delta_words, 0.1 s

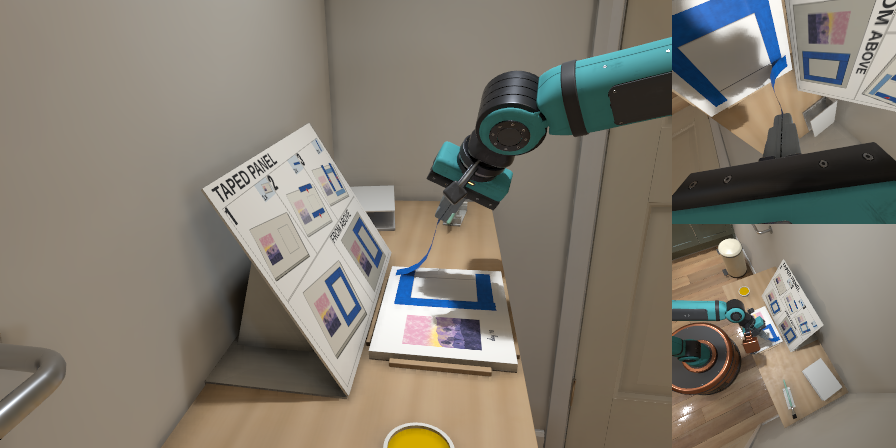R 163 277 757, -26 78 57, -87 -44 21, 0. Camera 409, -2 36 93, 100 6 0

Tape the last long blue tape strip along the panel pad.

R right 8 down 1 near 1 open 1
